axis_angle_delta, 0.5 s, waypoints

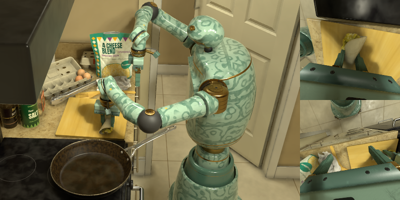R 404 -20 157, 0 0 -100, 0 100 0, 110. L 532 167 13, 1 -1 -100, 99 -13 1, 30. Camera 412 1670 1171, -4 -83 -56, -100 1 4

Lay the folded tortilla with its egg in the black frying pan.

right position: 0.0 0.0 0.0
left position: -0.1 0.5 6.5; gripper: 2.9
